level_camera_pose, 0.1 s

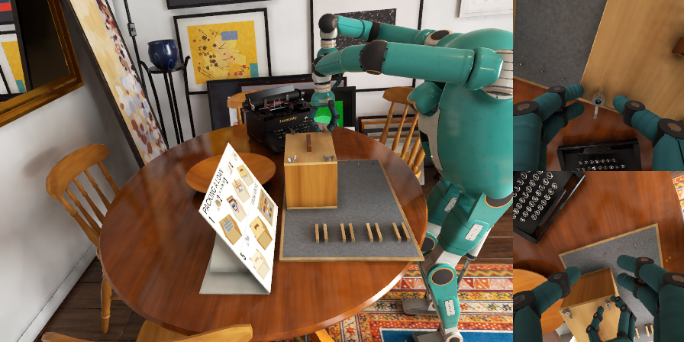R 259 400 1548, 0 100 1, 93 0 -35, 40, tips 0 -29 145, 12 28 146, -12 28 147. L 214 523 1382, 3 100 3, -98 3 -20, 31, tips 0 25 145, 12 -24 147, -12 -24 147. Base. Camera 736, -4 44 89, 100 9 0
R565600637500600501593500465040t500500500i500500500m500500500 L554631596503600503402503480031t500500500i500500500m500500500 B500500500

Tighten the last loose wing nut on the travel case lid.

L554631597502600502402503480031
